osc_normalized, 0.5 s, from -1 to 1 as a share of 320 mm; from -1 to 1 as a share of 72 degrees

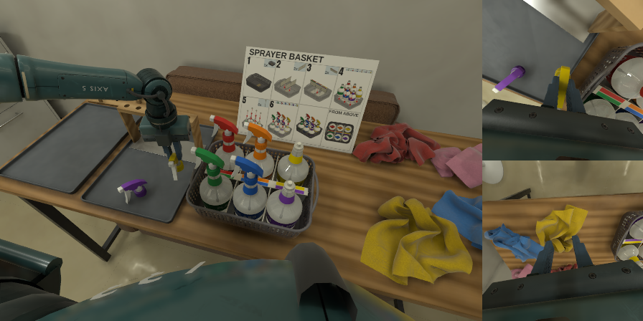R 331 -330 1056, 16 3 -99, -19 98 0, 34. L 477 310 918, 0 0 -100, 29 -96 0, 14. Base. Head 15 48. Camera 105 21 1377, 65 17 -74, 26 -97 0

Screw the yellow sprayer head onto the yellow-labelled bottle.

[0.000, 0.000, 0.000, 0.000, 0.000, 0.000, 0.38, 0.025, -0.101, 0.412, -0.001, -0.004, 0.588, 0.99, 0.000, 0.000, 0.000, 0.000, 0.000]
